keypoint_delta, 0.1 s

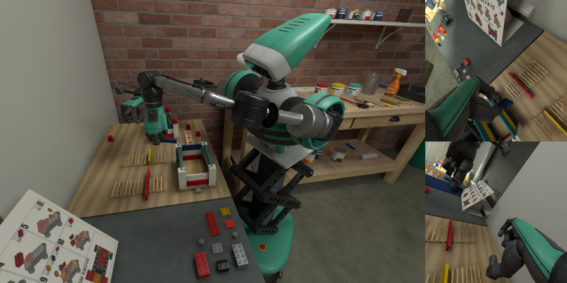R -353 418 822, -7 91 -40, -33 -40 -85, 28, tips 16 17 107, 16 77 107, 6 43 74, -10 40 66, -21 39 60. L -202 385 651, -2 87 50, -10 -49 86, 3, tips 15 -37 125, 23 -53 126, 6 -56 125, -10 -43 56, -22 -42 51. Base. Camera 1385, 2 52 86, 100 -3 0

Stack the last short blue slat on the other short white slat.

R455503511500505533490516533t500500500m500501499r500500500l500500500 L500500500501503496500498504t505482494i497512495m500506498r500501500l500500500 B500500500
